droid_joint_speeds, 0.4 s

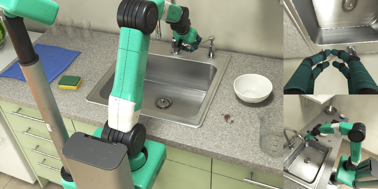R joints 4 22 103 1 25 -91, 633 -39 1054, 50 -3 -87, 6 100 0, 0, tips 18 -6 147, 18 9 147, -18 12 146, -18 -12 146. Torso joints 779. Camera -567 -456 1917, 65 38 -66, 41 -90 -11

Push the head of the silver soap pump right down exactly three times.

[0.10, 0.40, -1.09, 0.04, 0.69, -0.04, 1.00, 0.000, 0.000, 0.000, 0.000, -0.007, 0.000, 0.000, -0.011, 0.000, 0.000, 0.011, 0.000, 0.000]
